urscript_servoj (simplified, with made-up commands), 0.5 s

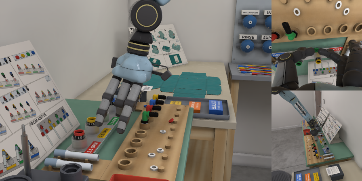R joints 20 45 10 105 -12 20 -66, 750 -140 64, 20 0 -98, 45 89 10, 10, tips 0 -19 158, 30 108 170, 0 14 160, -30 107 170. Torso joints 602. Camera 844 692 375, -14 -95 -28, -99 15 0
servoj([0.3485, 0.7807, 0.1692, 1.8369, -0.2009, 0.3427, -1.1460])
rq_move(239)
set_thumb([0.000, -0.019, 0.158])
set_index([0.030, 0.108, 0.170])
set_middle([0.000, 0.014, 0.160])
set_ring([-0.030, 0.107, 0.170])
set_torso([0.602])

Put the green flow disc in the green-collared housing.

servoj([0.5236, 0.8824, 0.2594, 1.6225, -0.2227, 0.4815, -1.3562])
rq_move(255)
set_thumb([0.000, -0.015, 0.156])
set_index([0.030, 0.096, 0.176])
set_middle([0.000, 0.008, 0.157])
set_ring([-0.030, 0.097, 0.175])
